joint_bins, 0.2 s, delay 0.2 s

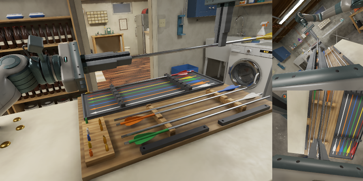R joints 131 63 -108 108 -67 102 -33, 503 -399 284, 0 0 -100, 98 -22 0, 7. L joints 62 29 -53 97 -44 51 -91, 574 -72 280, -21 -98 -1, -83 18 -52, 8. Torso joints 711. Base. Camera 202 128 373, 78 -47 -42, -54 -84 -7

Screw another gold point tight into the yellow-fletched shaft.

128 128 128 128 128 128 128 0 129 128 128 128 128 128 129 39 128 128 128 128
